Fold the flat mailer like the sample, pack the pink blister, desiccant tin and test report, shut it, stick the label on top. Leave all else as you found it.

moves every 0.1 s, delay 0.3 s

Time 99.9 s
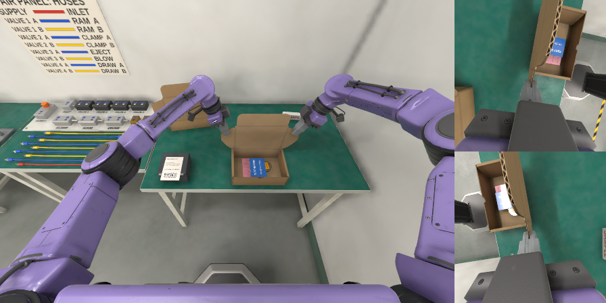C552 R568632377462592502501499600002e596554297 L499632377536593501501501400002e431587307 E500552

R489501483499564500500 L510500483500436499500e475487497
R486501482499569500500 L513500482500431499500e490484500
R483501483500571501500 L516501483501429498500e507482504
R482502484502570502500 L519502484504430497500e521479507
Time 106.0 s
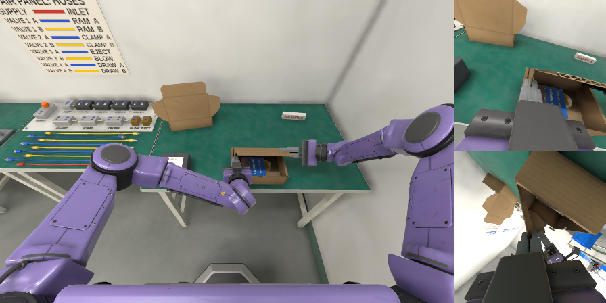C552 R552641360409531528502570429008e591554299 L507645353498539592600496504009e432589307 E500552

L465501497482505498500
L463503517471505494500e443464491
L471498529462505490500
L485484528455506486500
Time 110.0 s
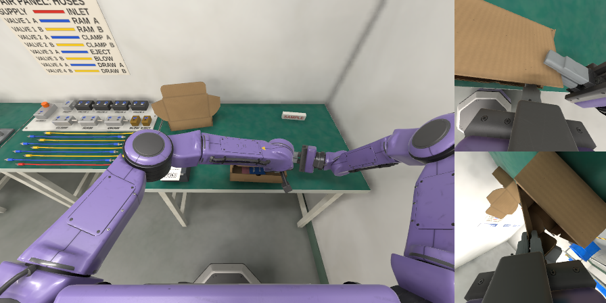C552 R551645358410524536501584446007e596558298 L549651345524591535597476496000e458576306 E500552

R500512493513500500500 L497513492489503501500
R500511494511499500500 L497511493490502501500
R500508495 L498508496493502500500
L498504498496501500500
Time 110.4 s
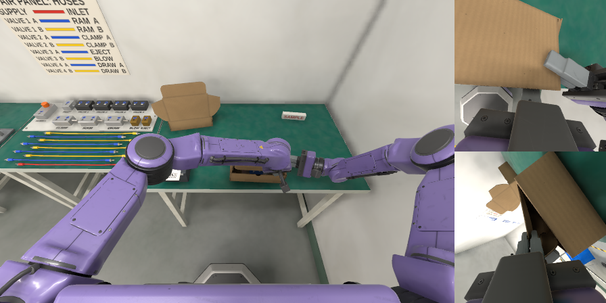C552 R551648356410519539501591459007e600563296 L548655343525593526597476496000e457579306 E500552

hold
hold
hold
hold
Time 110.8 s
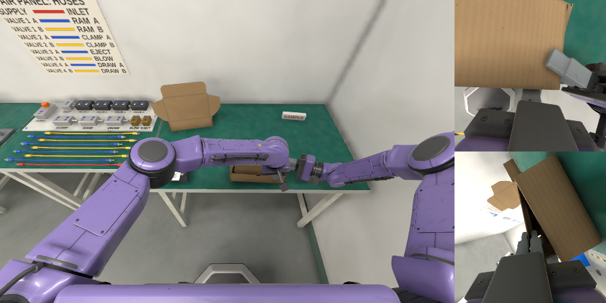C552 R551651356410515540502595468007e602567296 L548657341525595517597476495000e458582305 E500552

L490489495499500506500e497492501
L481476490497501512500e498483502
L473462494496501519500e505474501
R500502497500500500500 L468456505495501522500e510473499
L468464521496501518500
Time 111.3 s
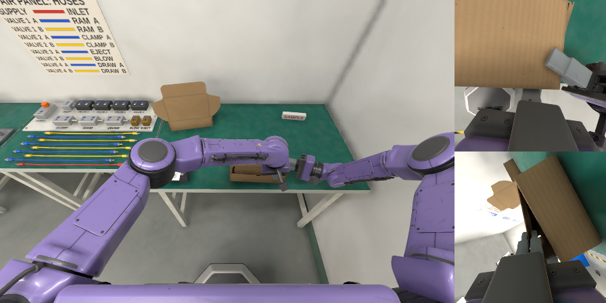C552 R551651355410515540502595469007e602567296 L548657340524596516597476496000e458582305 E500552

L471477536
L478498538499500506500
L485512532
R500501499 L491518520
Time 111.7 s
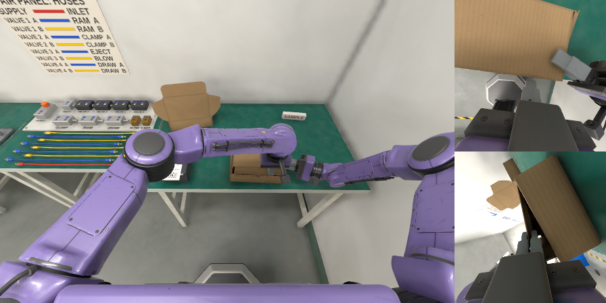C552 R551651355410515540502595469007e602567296 L540646340506599512600495495000e459574306 E500552

R500501499500500501510 L496517510
R500500499500500501507 L498511504
R500499499 L499507501
hold
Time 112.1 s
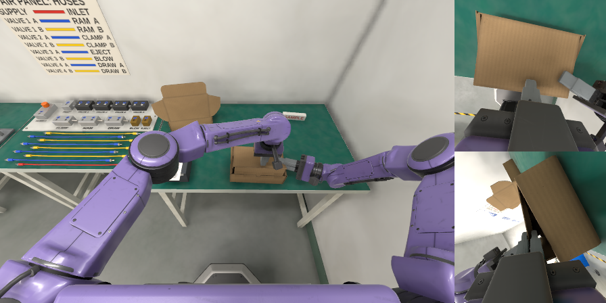C552 R551651355410515540502595469007e602568296 L534647351500599510600500495000e462577304 E500552

R501499500
R508498497
R516497493
R526495489
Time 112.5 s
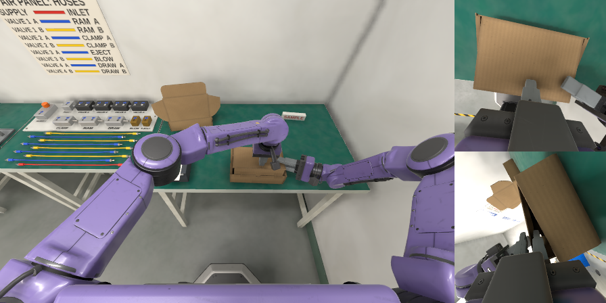C552 R551652355410515540502595469015e602568296 L534649351500599511600500495000e462577305 E500552

R533494486
R537493484e519495484 L500505498
R537493484e519495483 L499508496
R528495487 L499514496
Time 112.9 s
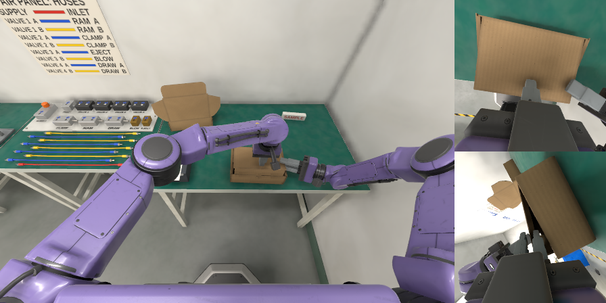C552 R556651353410515540502595469015e605567294 L534649351501599511600500495000e462577304 E500552

L500517497e500512499
L500520499
L500520500
L500518500
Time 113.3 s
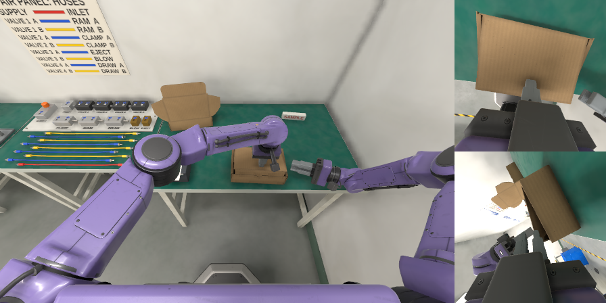C552 R566649348410515541501595469014e609565289 L533651351500599511600500495000e462579305 E500552

L499514500
L499510500
hold
L499504500
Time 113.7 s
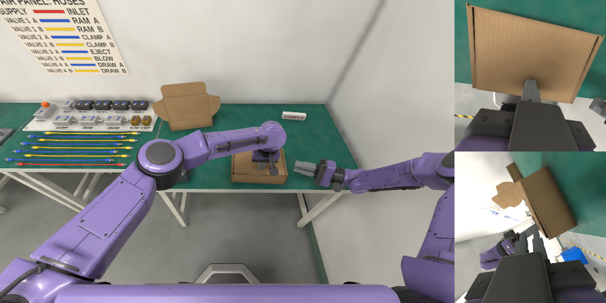C552 R567648348410515540501595469014e610565289 L534656350500599511600500495000e463582304 E500552

hold
hold
hold
hold
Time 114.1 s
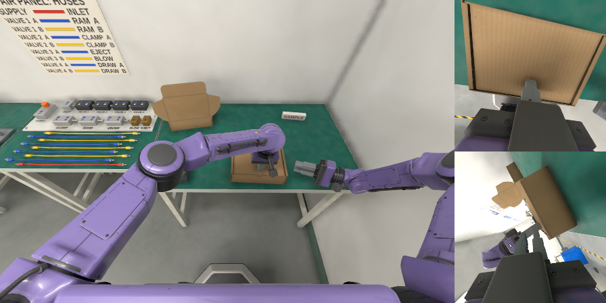C552 R567649348410515540501595469014e610565289 L534658351501599511600500495000e463582304 E500552

R500500501
R500500502
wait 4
L500489500
L496476499501502501526
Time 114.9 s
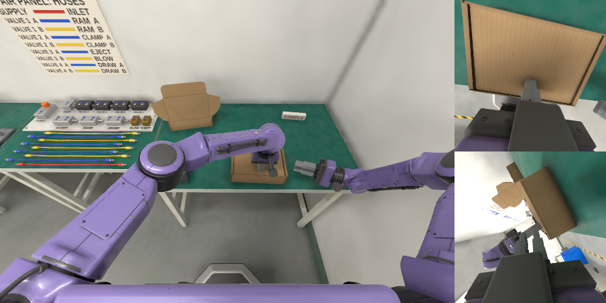C552 R567648348410515540501595469014e610565290 L534658351501599511600500495000e463582304 E500552

L479471494505507506500e473476510
Re500499500 L459473486511514512500e458468513
L442481479515519517500e449463512
L433485477518522519500e449461509
L430487476518523521500e452461504
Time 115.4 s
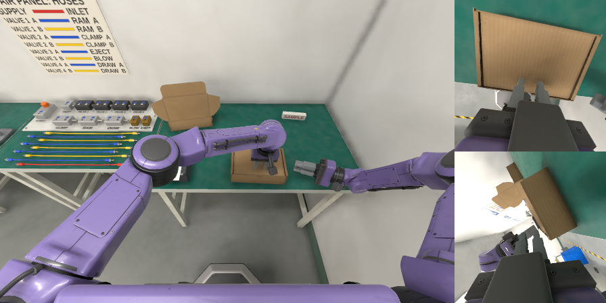C552 R567649348410515540501595469014e609565289 L531652350498599513600503492026e460579305 E500552

R500500500 L429487476518523521500e456462500
L430488476518523521500e460463496
L430489477519523521500e463467494
L431492479519524522500e468472493
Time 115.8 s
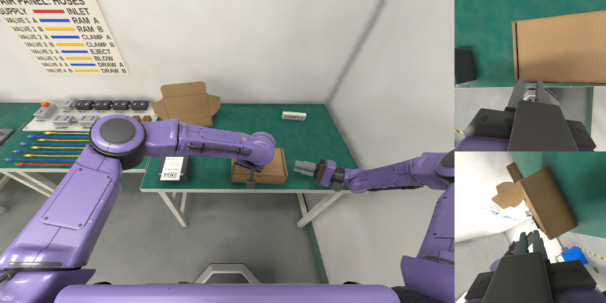C552 R567649348410515540501595469014e610565289 L512648343485593533593524473026e445568308 E500552

L431495480520525523500e471478493
L431500483521525524500e478482493
L431505485521526525500e484488494
L432508486522527525500e489494496
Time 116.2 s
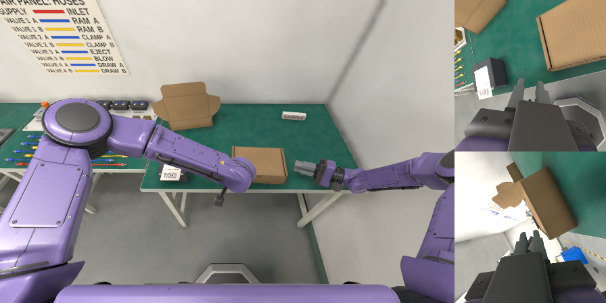C552 R567649348410515540501595469014e610566289 L491645337477580555577550459026e433558307 E500552

L433510487522527525500e492501499
L434511486522528524500e496509501
L435511486522528524500e498516504
L436511485522528524500
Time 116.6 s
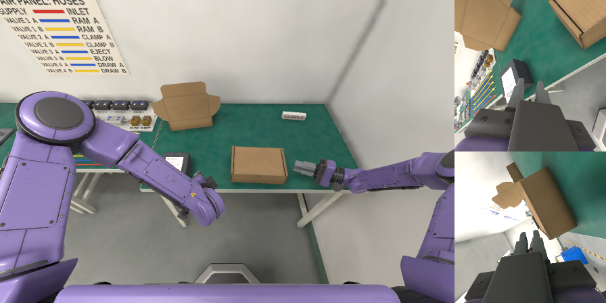C552 R567649348410515540501595469014e610565289 L468646332479556580545578457026e426553305 E500552

L440511485521526523500
L456508487516519517500
L474505492
L489502496504505505500
